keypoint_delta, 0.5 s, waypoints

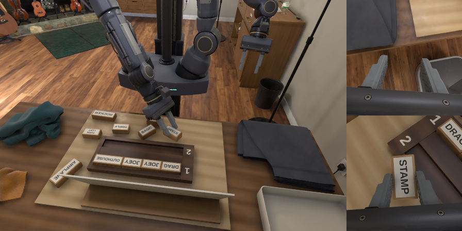R 1 542 510, 46 80 -37, -63 0 -78, 35. L 313 399 714, -19 86 -48, -93 0 37, 50. Base. Camera 629, 1 68 73, 100 -2 0

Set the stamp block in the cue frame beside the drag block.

R492499434497505552541506551 L500500500 B500500500
